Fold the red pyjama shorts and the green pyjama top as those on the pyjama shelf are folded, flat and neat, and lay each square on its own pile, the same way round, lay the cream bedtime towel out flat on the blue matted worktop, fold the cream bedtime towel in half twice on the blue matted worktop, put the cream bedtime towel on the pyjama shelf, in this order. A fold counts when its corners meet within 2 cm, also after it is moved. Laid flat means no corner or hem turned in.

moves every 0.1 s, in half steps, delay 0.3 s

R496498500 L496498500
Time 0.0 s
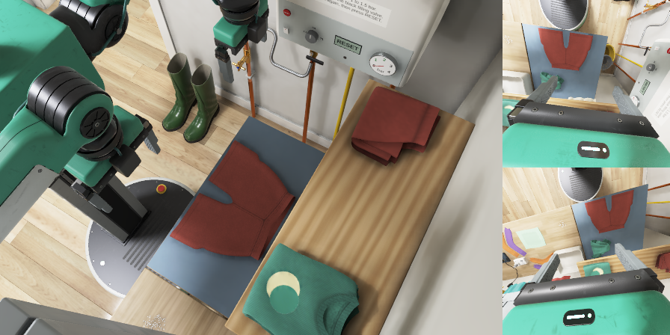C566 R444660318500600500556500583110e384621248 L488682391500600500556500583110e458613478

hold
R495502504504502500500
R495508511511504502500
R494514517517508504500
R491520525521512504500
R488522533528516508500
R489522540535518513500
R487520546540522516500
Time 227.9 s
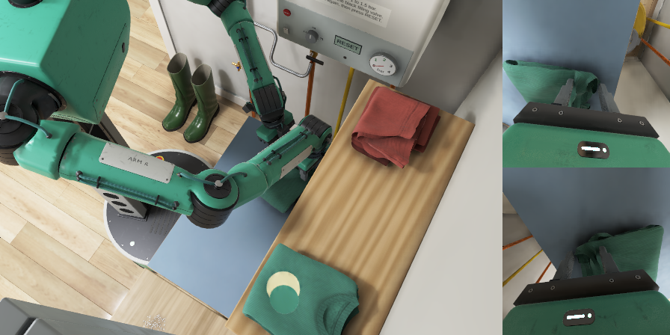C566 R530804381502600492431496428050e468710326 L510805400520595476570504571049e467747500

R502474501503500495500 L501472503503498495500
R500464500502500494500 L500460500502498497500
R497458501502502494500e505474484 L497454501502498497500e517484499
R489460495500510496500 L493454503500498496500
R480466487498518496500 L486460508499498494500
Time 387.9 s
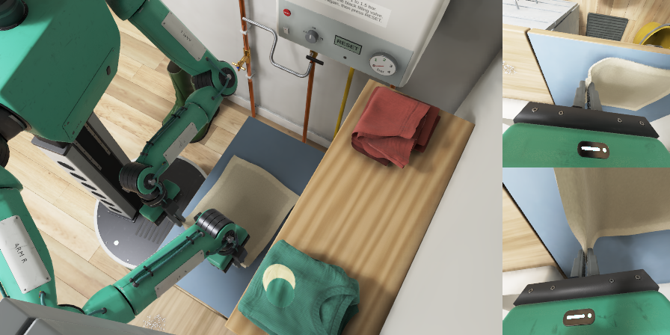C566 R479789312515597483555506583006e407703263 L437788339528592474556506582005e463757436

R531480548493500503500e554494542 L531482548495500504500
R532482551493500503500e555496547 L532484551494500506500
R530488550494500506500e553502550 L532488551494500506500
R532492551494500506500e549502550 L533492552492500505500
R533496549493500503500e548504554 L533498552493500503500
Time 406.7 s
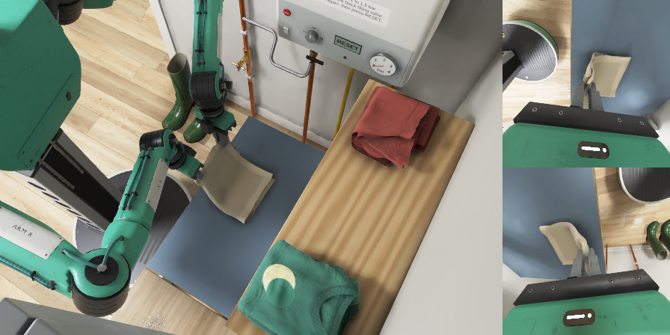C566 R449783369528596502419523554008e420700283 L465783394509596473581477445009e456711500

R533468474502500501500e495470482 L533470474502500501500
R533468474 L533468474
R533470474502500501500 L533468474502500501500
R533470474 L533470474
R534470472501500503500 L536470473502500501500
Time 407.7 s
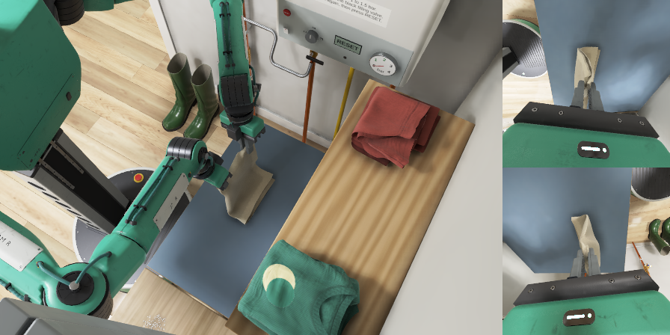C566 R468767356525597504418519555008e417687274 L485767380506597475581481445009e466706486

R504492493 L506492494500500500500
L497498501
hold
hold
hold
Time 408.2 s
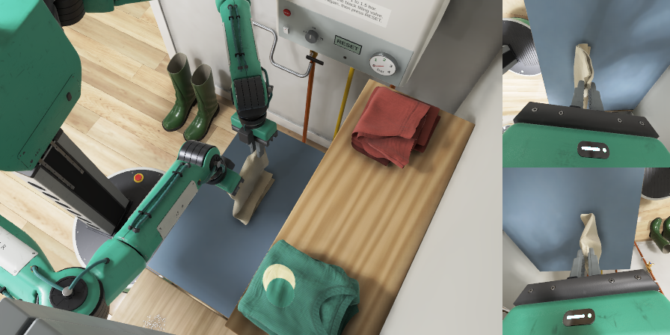C566 R475763352524597505418518555008e416685272 L491763376504597476582483445009e469705480

hold
R497500498 L498500499
hold
R497498498
hold
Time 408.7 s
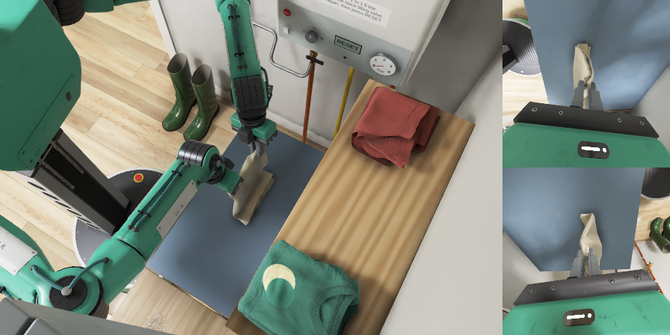C566 R475763352524597505418518555008e416685272 L491763376504597476582483445009e469705480

hold
hold
hold
R503490495502500501500 L503488495502500501500
R508482491e500490500 L508480491
R510478488502500504500e502484501 L512476489502500501500
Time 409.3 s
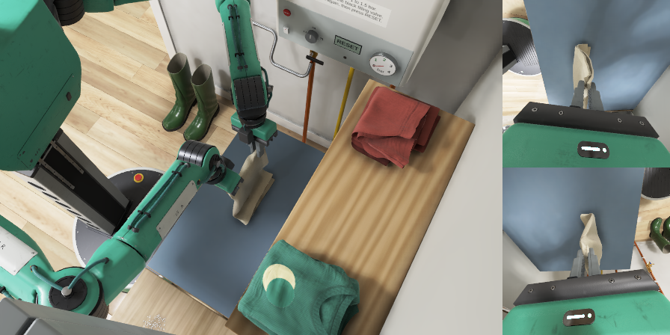C566 R475763352524597505418518555008e416685272 L491763376504597476582483445009e469705480

R510478488e500490500 L512478489502500501500e511488483
R511478490501500503500 L511478490503500502500
R511476490502500501500 L511476490
R504488493502500501500 L504488493502500501500
hold
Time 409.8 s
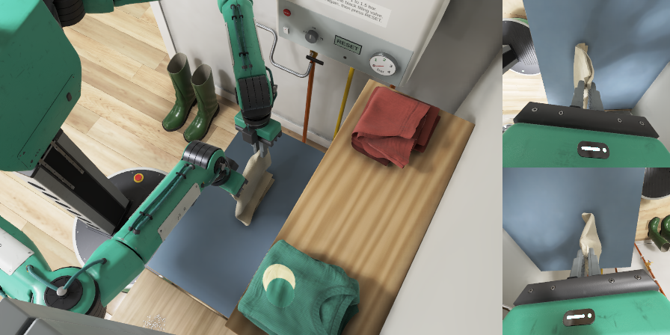C566 R477759350522597506418515555008e416683271 L494759374503597477582484445009e471703478

hold
hold
hold
hold
hold
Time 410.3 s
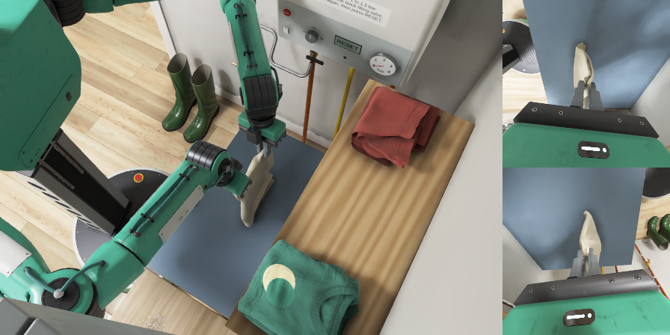C566 R479757349521597507418514556008e415682271 L496756373502598478582486444009e472701475

hold
hold
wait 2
R502492494 L502492497
R508486491 L508486491
R512482489 L512482489
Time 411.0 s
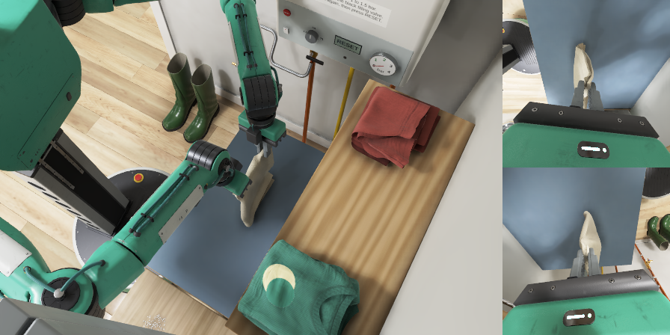C566 R479757349521597507418514556008e415682271 L496757373502598478582486445009e472701475

R510482488 L512482489500500500500
R510482488 L512482489
R509484489 L510484492
R504490493 L505490496
hold
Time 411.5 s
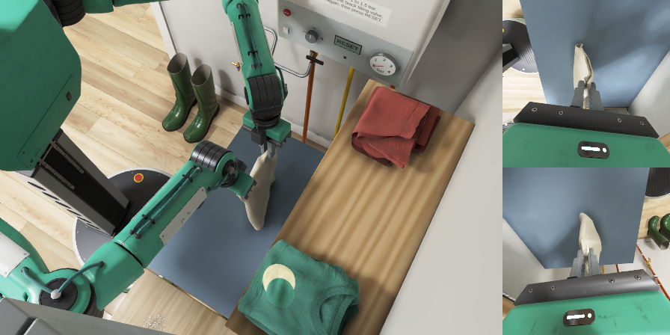C566 R482753347521597507418514556008e415681271 L499753371502598478582486445009e473700473

hold
hold
R497498498
hold
L496496500
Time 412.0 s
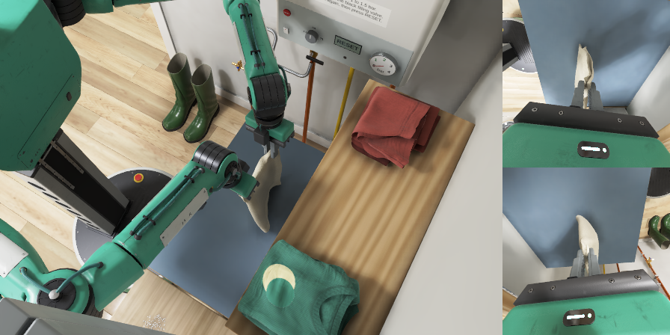C566 R484752346521597507418514555008e415680270 L500752370502598478582486445009e473699472

hold
hold
hold
hold
hold
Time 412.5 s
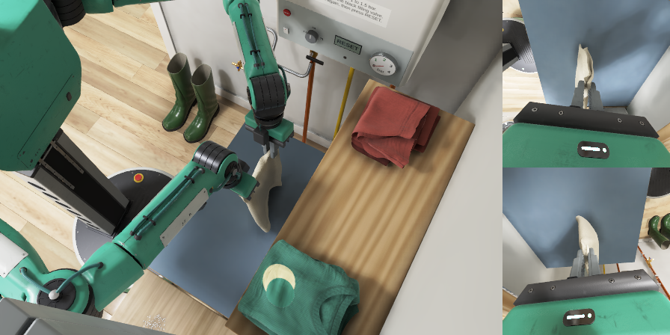C566 R484752345521597507418514555008e415680270 L500752370502598478582486445009e473699472

hold
hold
hold
hold
hold
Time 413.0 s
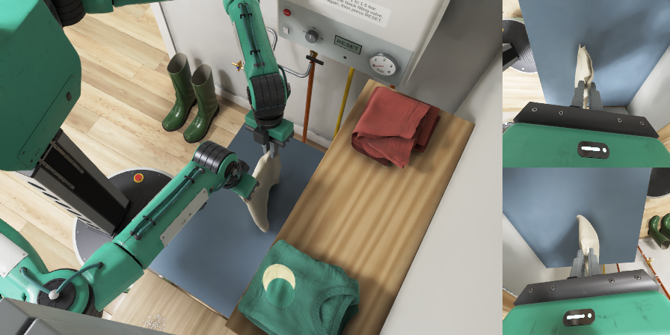C566 R484752345521597507418514555008e415680270 L500752370502598478582486445009e473699472

hold
hold
hold
hold
hold
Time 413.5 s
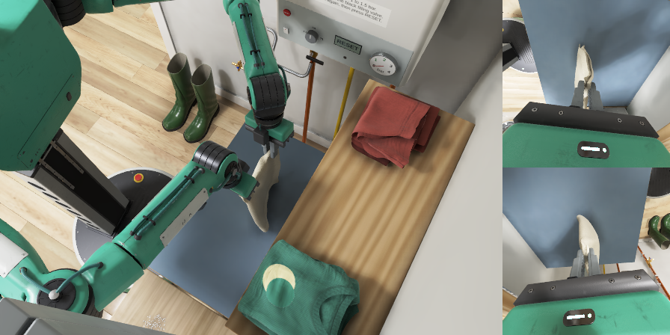C566 R484752346521597507418514555008e415680270 L500752370502598478582486445009e473699472

hold
R487500506 L492502505
R478502512498500499500 L486504508499500497500
R474504514 L482506510
R475504517498500499500 L482504510499500497500
R476506515499500497500e502496504 L484506511
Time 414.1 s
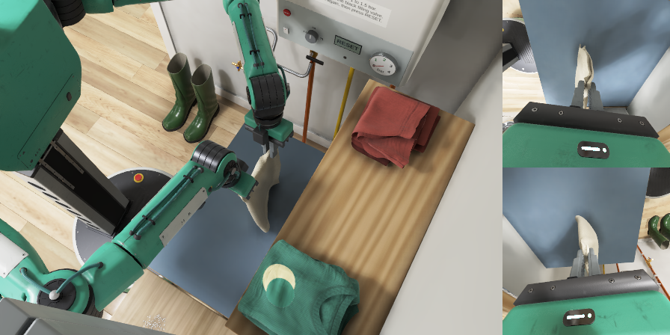C566 R482752347522597506418515556008e415680270 L499752371502597478582485445009e473700473

R474506514e502496504 L485506509498500499500
R474504514498500499500 L483506508498500499500
R477502514 L484502506499500497500
R483500508 L488502504
L494500501
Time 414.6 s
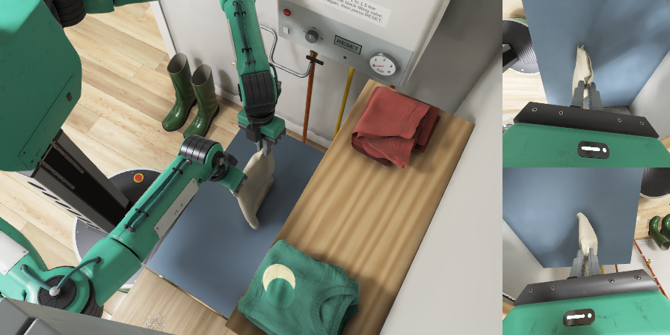C566 R477754351523597505418517555008e415679271 L496754373504597477582484445009e472701476

hold
hold
hold
hold
hold
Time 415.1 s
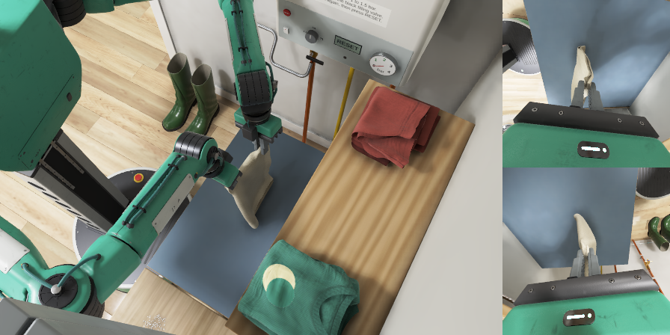C566 R474754352523597505418517555008e416679272 L494755374504597477582483445009e471701478

hold
hold
R486498510 L496498500
R477500521 L494500501
R473502523 L493502503
R477504518 L490506505
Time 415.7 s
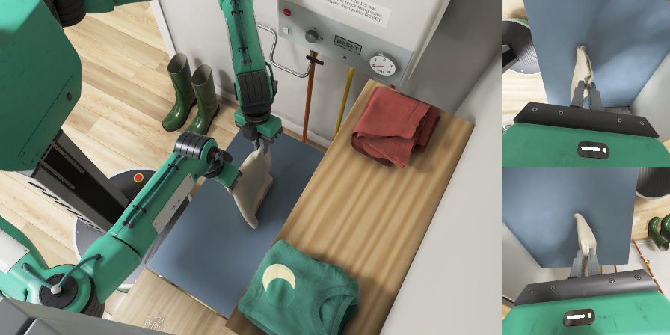C566 R474754352523597505419517556008e416679272 L494755374504597477582483445009e471701478

R480516513 L484516506499500502500e496502507
R480530509503498502500 L479528510501500503500
R482542505 L475538513502500504500
R485548502504500505500 L473544513504500505500
R487546501505500508500 L474542514506500506500
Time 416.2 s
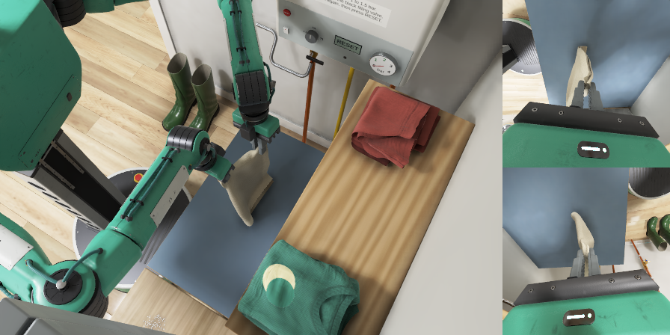C566 R469756357523597505419517556008e417680274 L492757375504597476582483445009e470702479

R491542499506500509500 L477540514506500509500
R492540497506500509500 L478540512508500510500
R492538497508500510500 L480538509508500510500
R493538496508500510500e497526501 L484536506508500510500
R493538496507500512500 L487536506508500510500
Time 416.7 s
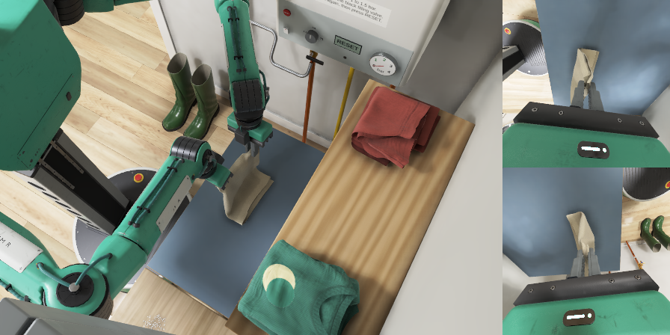C566 R466770358517598509418509556008e416691273 L486770380497598481583491444009e468707481

R497536498507500512500 L492534502508500510500
R497534498509500513500 L496534500507500512500
R499534494509500513500 L497534501509500513500
R502534494509500513500 L497534501509500513500
R502532494509500513500 L497532498509500513500e507510467
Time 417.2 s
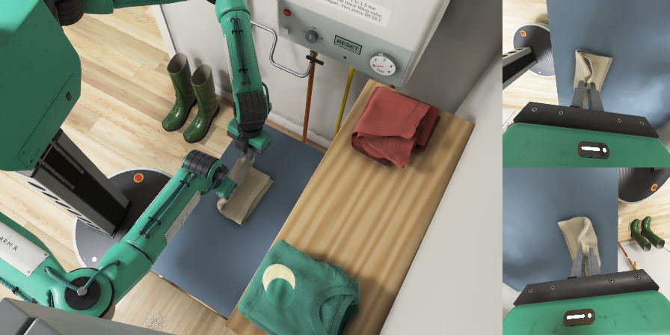C566 R466780358507598516417497556008e415698274 L483780381488598488583503444009e469711476

R502530494510500511500 L496528500510500511500
R500516496506500506500 L497514498506500506500
R498506499 L497504501502500501490
L497498501500500500500
hold
